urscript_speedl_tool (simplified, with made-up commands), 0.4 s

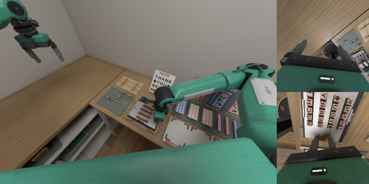R 111 525 246, 0 100 1, 18 -1 98, 32. L -478 266 458, 0 100 0, 99 0 12, 110. Camera 564, 0 76 65, 100 0 0

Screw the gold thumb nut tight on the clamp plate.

right: speedl(in_tool([-0.001, 0.000, -0.001, 0.00, 0.01, -2.06]), a=5)
right: rq_move(182)
left: speedl(in_tool([0.000, 0.000, 0.000, 0.00, 0.00, 0.00]), a=5)
left: rq_move(0)
